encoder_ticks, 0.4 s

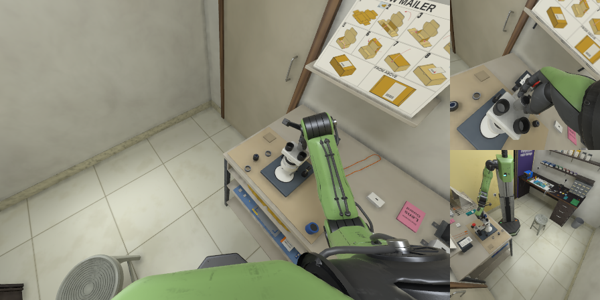R joints 14 26 109 -96 44, 515 -355 261, 0 -1 -100, 72 -70 1, 2, tips 1 35 124, 28 59 125, 6 45 70, -10 41 62. Torso joints 917. Base. Camera 122 -8 822, 57 -6 -82, -11 -99 0
2211,2345,3286,958,2547,2,1,35,124,28,59,125,6,45,70,-10,41,62,917,0,0,2048

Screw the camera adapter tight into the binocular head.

2211,2344,3286,957,2546,0,15,42,122,22,51,122,6,45,69,-10,41,62,917,0,0,2048
